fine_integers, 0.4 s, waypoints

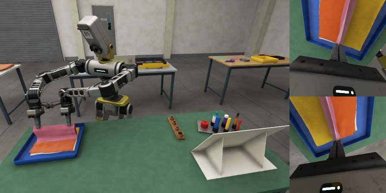R 525 -234 110, 26 14 -96, 85 44 30, 2. L 439 -69 110, 26 14 -95, -84 -45 -30, 2. Base. Camera 1088 667 738, -85 -28 -44, -32 95 1
52539,-23365,10979,15318,25331,3814,192,43937,-6871,10991,-24627,14797,-2225,189,0,0,0

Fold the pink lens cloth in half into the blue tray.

50844,-24245,8853,15309,25340,3807,0,42147,-7846,8905,-24634,14805,-2221,0,-1,-1,-3
